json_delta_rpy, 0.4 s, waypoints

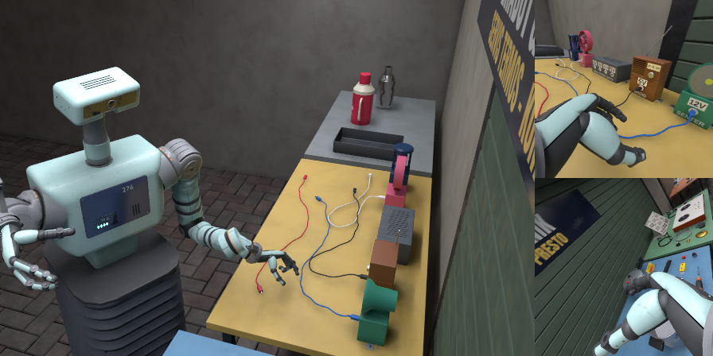R 455 -254 530, 63 77 -12, 72 -63 -28, 81, tips 13 -10 103, 18 89 104, 3 90 105. L 384 364 81, 77 6 -63, 8 -100 0, 31, tips 13 -9 104, 13 -69 106, 6 -37 62. Base. Camera 1150 -420 1033, -65 58 -49, 67 75 1

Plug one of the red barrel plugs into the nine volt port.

{"right": {"position": {"x": -1.7, "y": 0.5, "z": 0.4}, "rotation": {"roll": 0.0, "pitch": 0.0, "yaw": -0.1}}, "left": {"position": {"x": -132.8, "y": -25.5, "z": -33.9}, "rotation": {"roll": 0.0, "pitch": -0.6, "yaw": -24.7}, "thumb": {"thumb_x": 0.0, "thumb_y": 0.2, "thumb_z": -0.1}, "index": {"index_x": 0.0, "index_y": -0.2, "index_z": 0.0}, "middle": {"middle_x": 0.0, "middle_y": 0.0, "middle_z": -0.7}}}
